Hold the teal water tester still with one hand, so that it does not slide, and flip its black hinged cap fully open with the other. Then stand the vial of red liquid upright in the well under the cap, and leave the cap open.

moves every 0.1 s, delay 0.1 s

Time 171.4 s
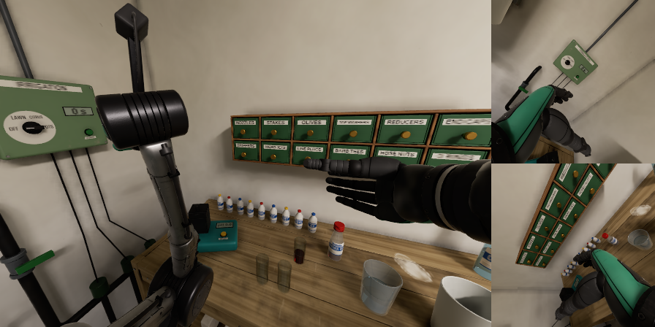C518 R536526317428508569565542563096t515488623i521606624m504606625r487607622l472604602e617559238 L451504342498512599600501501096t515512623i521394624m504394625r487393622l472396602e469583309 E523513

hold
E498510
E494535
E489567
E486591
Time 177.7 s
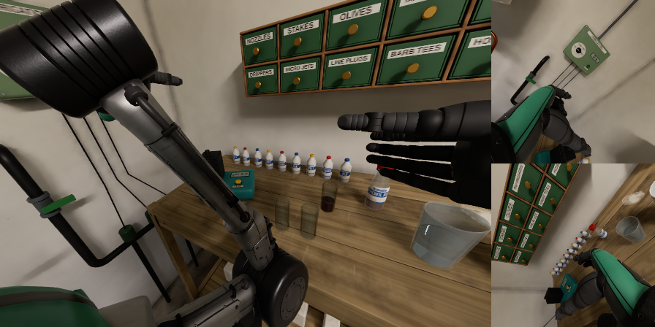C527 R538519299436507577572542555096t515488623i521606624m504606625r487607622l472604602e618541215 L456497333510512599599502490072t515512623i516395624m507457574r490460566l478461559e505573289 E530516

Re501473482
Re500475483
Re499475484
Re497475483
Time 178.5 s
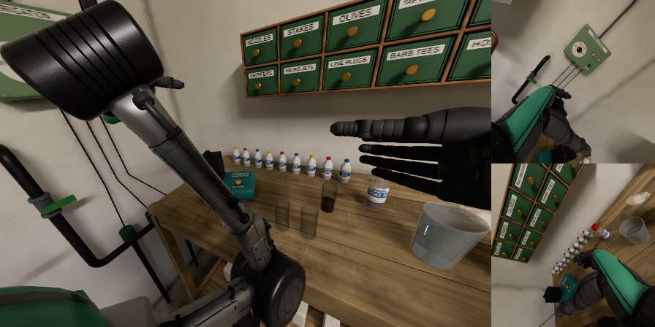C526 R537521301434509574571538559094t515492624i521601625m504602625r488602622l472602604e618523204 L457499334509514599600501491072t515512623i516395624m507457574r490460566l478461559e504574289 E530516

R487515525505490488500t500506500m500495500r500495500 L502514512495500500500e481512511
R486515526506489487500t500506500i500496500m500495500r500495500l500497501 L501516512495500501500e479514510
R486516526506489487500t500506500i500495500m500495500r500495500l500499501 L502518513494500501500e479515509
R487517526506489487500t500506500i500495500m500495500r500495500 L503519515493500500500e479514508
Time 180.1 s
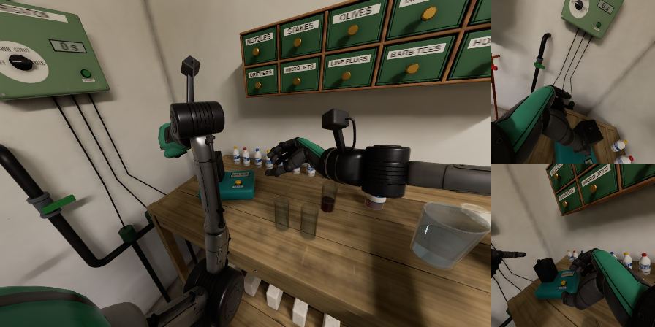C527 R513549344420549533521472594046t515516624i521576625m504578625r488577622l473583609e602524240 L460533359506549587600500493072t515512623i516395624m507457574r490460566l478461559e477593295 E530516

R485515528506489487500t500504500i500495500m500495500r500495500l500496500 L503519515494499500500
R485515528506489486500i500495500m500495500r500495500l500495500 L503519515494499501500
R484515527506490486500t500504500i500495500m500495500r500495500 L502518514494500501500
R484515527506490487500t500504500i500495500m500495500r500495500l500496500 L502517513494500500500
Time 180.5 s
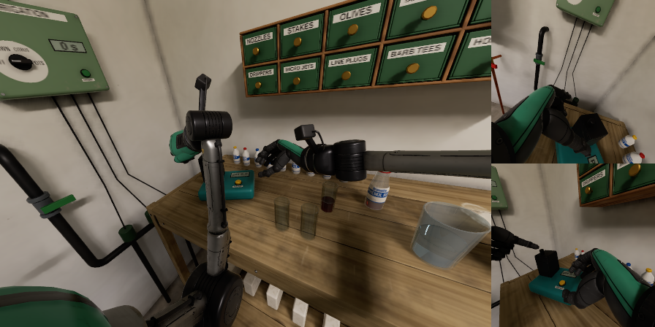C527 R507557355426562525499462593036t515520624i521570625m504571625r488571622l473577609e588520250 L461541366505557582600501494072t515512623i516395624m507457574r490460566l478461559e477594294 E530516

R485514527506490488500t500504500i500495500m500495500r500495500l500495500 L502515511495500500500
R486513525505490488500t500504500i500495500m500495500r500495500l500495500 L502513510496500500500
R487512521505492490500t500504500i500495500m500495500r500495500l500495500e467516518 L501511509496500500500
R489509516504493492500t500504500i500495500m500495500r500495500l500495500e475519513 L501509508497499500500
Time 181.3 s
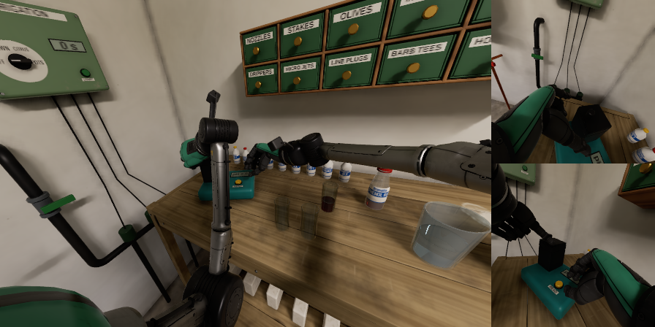C527 R499566369439577518471456585014t515529624i521557626m504559625r488559622l472565609e563526263 L463550372504565576600500495072t515512623i516395624m507457574r490460566l478461559e477595293 E530516

Rt500505500i500494500m500495500r500495500l500495500
Rt500505500m500495500r500495500l500494500
Rt499505500m500495500r500496500l500494500
Rt499505500l500494500 L499500500t500498501i500502501
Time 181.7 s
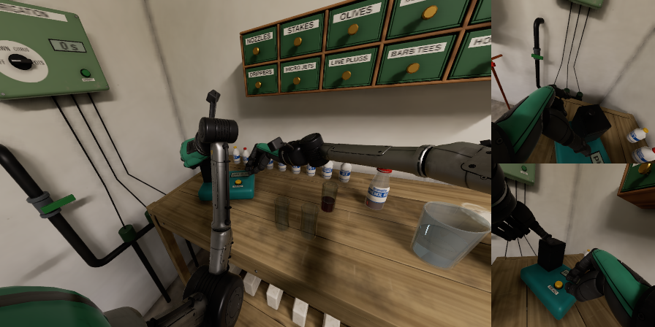C527 R499566369439577519471456585002t516535624i521551626m504553626r488553622l472558609e564526263 L463550372504564576600500495072t515512623i516395624m507457574r490460566l478461559e477595293 E530516

R496506500t500505500l500495500 L499503503t500495501i500504501
R492513500t500505500 L499506506
R489520500t500503499i500498499m500499499 L499510509t500493501i500506501
R489521501t501511496i500494497m500497498 L499512510500501500500i500505501
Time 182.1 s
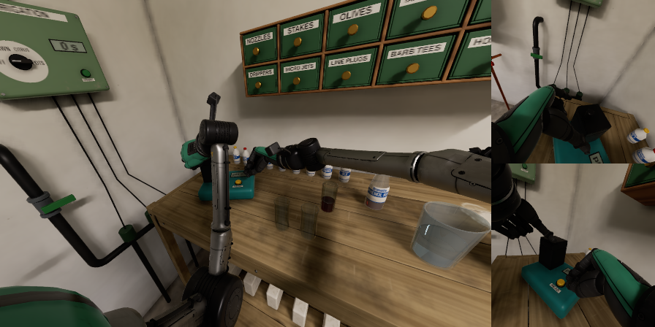C527 R497570370439577519471456585000t515540625i521551626m504550626r488551622l472553609e563528264 L462552374504564576600500495066t515508624i516399625m507457574r490460566l478461559e477595293 E530516

R491520500t502514495i499492497m500497498 L499512511
R495516500t501508497i499496498m500499499 L499511512
R498513500t501502499i499497499m500500501 L500510511i499501500
R499512500i500497499m500500501 L501509509
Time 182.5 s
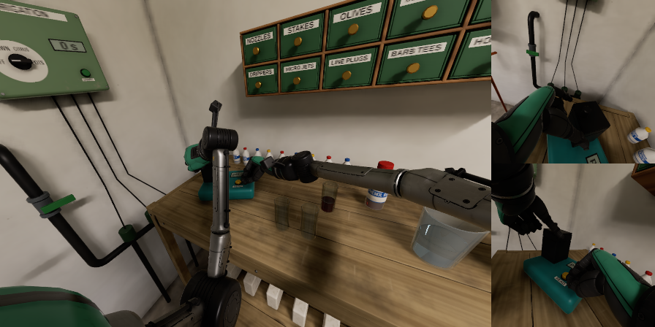C527 R494577370438576519471456585000t515542624i521551626m504550625r488551622l472552609e561533265 L462557379505565576600500494058t515503626i516403626m507457574r490460566l478461559e476597292 E530516

R499515499t501502499m500499500 L501507508i500499500
R499518500 L500506508t500498501i500505501r500500499
R499518501 L500504506t500499500i500500499r499500500
R499518501 L500503504t500496500i500503500r500500499
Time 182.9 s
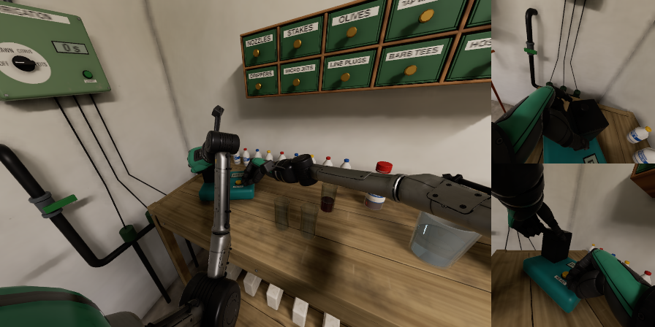C526 R494578371439576521472454584000t515541624i521551626m504549625r488553621l472552609e561535266 L462560383505564577600500494057t515503625i515406626m507457574r490460566l478461559e475597292 E530516

Rt501504499 Lt500491501i500506501m500500497r500500498l501500498
Lt500501500i500498500m499500500r500500501l501500500
Lt500504499r500500501
Lm500500502
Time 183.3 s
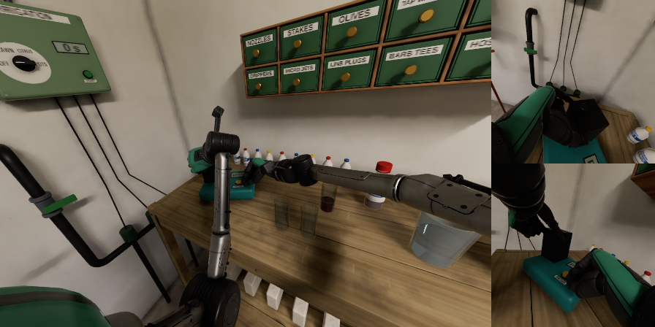C526 R495578371439576521472454584000t515541624i521551626m504549625r488553621l472552609e561536266 L462560383505564577600500494052t515499626i515407626m506457573r490460565l479461559e475598292 E530516

L500502504l500500501
L501503506e496500502
L501503507
hold
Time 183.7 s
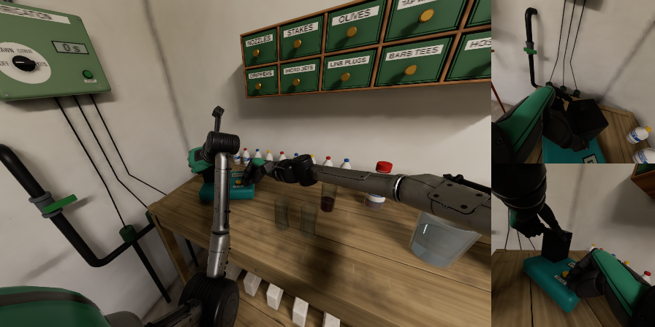C526 R495578371439576521472454584000t515541624i521551626m504549625r488553621l472552609e561536266 L462560383505564577600500494058t515503624i515404626m506457574r490460566l479461560e475598293 E530516

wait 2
Lt500494500i500504500
hold
Lt500494500i500504500
Lt500494500i500504500
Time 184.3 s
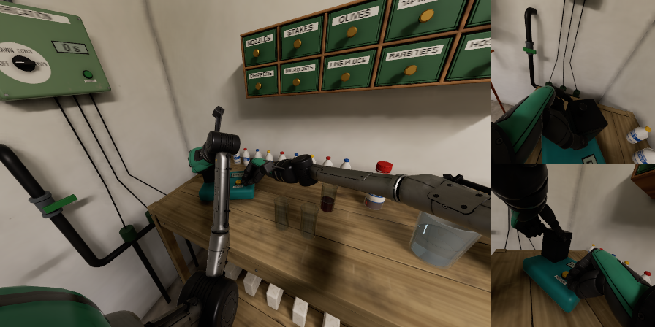C526 R495578371439576521472454584000t515541624i521551626m504549625r488553621l472552609e561535266 L462560383505564577600500494051t515498624i515408626m506456574r490460566l479461560e474597293 E530516

Lt500494500i500504500
Lt500494500i500504500
Lt500495500i500504500
Lt499500500i500504500
Lt499496500i500503500
Lt500491500i501507500m500500497r500500498l500500498
Lt501487500i501510500r500500497
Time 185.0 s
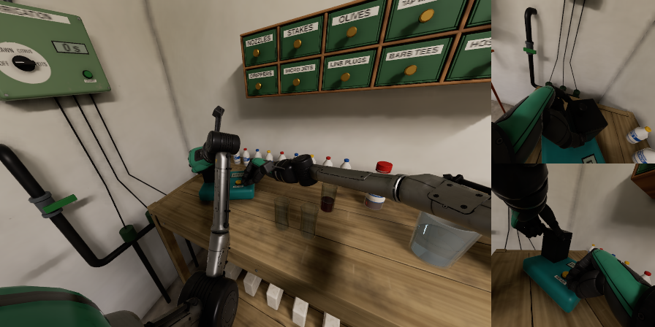C526 R494578371439576521472454584000t515541624i521551626m504549625r488553621l472552609e561535266 L462560383505564577600500494043t515493624i515412626m506456574r490460566l479461560e474597293 E530516

Lm500500497l501500497
Lt500487499i500512500m500500497r500500497l501499497
Lm500500497r500500497
Lm500500497l500500498
Li501512500m500500497r500500497l500500498
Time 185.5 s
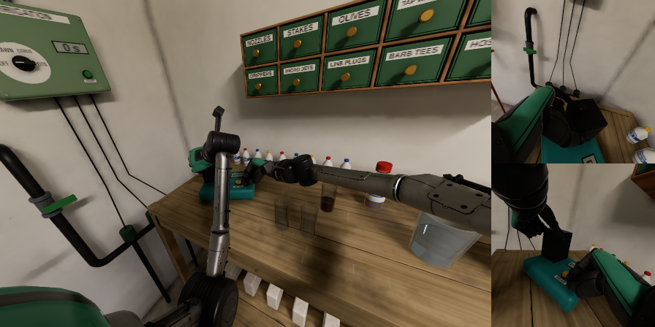C526 R494578371439576521472454584000t515541624i521551626m504549625r488553621l472552609e561535266 L462560383505564577600500494041t516491624i515413625m506456569r490460561l479460555e474597293 E530516

hold
Lm500500497r500499497l500499498
hold
L499503503m500500497r500499498l500499498
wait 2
L500496503m500499499r500499499l500499499
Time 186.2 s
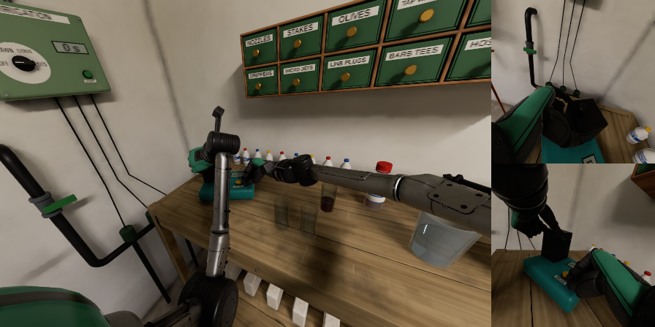C526 R494578371439576521471454584000t515541624i521551626m504549625r488553621l472552609e561535266 L462560383505564577600500494041t516491624i515413626m506456564r490459557l478459552e474597293 E530516

L500489503
L500483504
L500481507r499499499
L500479511
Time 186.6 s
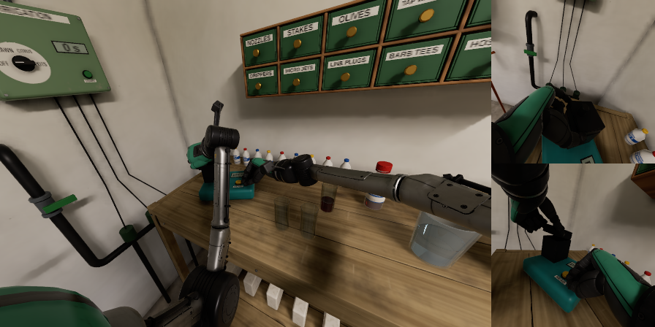C526 R494578371439576521471454584000t515541624i521551626m504549625r488553621l472552609e561535266 L462556383505564576600500494041t516491624i514413625m506455563r490458556l478458551e475595295 E530516

L501479515
L501481520
L502484523
L502489524
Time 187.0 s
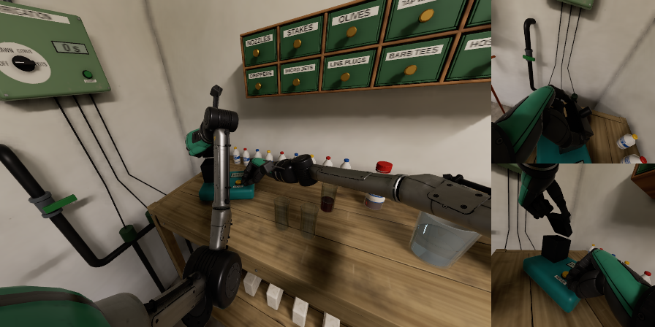C526 R494578371439576521472454584000t515541624i521551626m504549625r488553621l472552609e561535266 L462546388504565576600500495041t515491624i514413625m506455563r490457556l478458551e477587302 E530516

L502493523
L502497521
L501500519
L501501516
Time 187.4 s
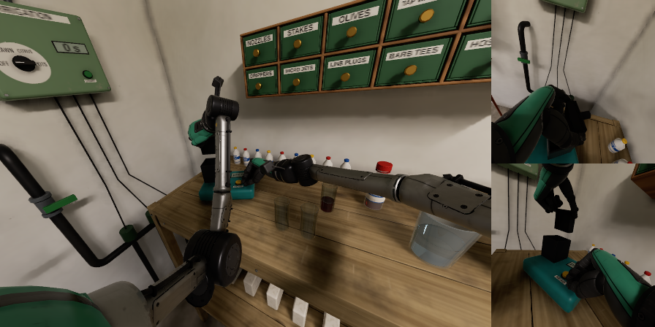C526 R494578371439576521472454584000t515541624i521551626m504549625r488553621l472552609e561535266 L463542395504565576600500494041t514491624i514413625m506455563r490457556l478458551e478580307 E530516

L501502513500501500500
L501503509
hold
hold
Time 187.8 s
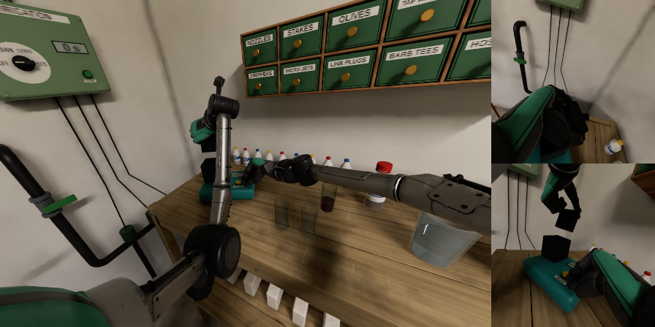C526 R495578371439576521472454584000t515541624i521551626m504549625r488553621l472552609e561535266 L463542399505565576600500494040t513490624i515413626m506455563r490457556l478458551e478578308 E530516

L501502504
L501502504
L501502504
L501502505
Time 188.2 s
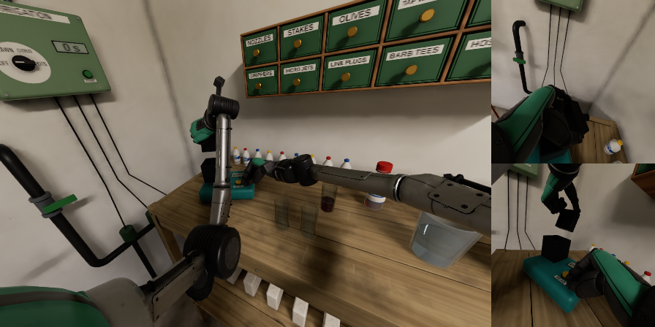C526 R495578371439576521472454584000t515541624i521551626m504549625r488553621l472552609e562535266 L463542399505564576600500493037t512486624i515414626m506455563r490457556l478458551e477579308 E530516

L501502507
hold
hold
hold
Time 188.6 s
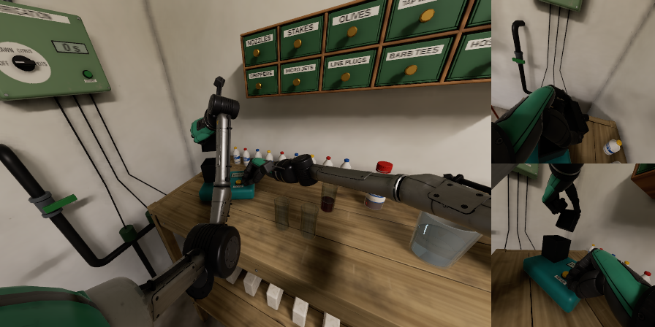C526 R495578371439576521472454584000t515541624i521551626m504549625r488553621l472552609e562535266 L463542400505564576600500493036t512486624i515414626m506455563r490457556l478458551e477578308 E530516

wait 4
Lt504494500i501510500
Lt503501501i500503500m500501504r500500503l500501501
L501503504t503512501i500494500m500501506r500501504l501502504
Lt503516501i500490500m500503509r500502508l501504506
L501503504t504516500i500490500m500501507r500501504l501502507
Lm500499506
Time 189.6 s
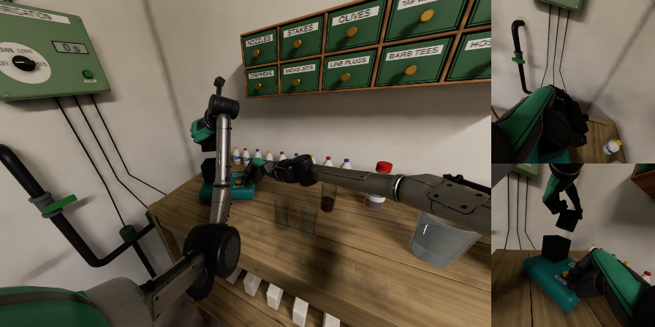C526 R495578371439576521472454584000t515541624i521551626m504549625r488553621l472552609e561535266 L463542400505564577600500493051t514499625i515406626m506458570r490459562l478461556e477578308 E530516

Lt500502500i500499500r500500502
hold
L500501501
L500497494t500499500r500500502
